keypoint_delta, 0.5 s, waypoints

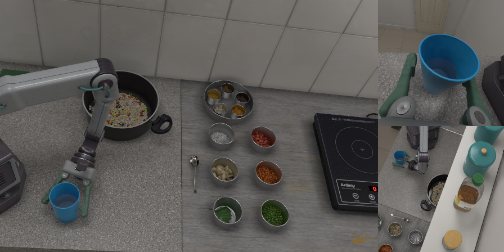R -166 1097 522, -25 38 -89, -96 0 28, 99. Camera 1156, 13 79 60, 99 -16 0

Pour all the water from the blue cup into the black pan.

R500499500472502508529503492
